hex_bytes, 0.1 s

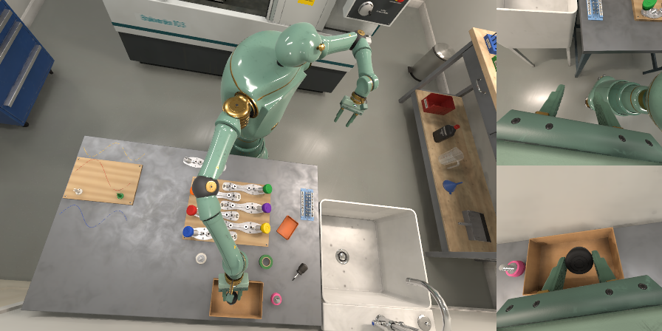R 86 1056 -173, 2 77 -64, -100 0 -2, 47. L 623 967 617, -18 87 -46, -94 -1 34, 54. Base. Camera 1151, 13 93 34, 99 -14 0

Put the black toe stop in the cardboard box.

7AE80587F800800800A9F800800800800800800814800800800
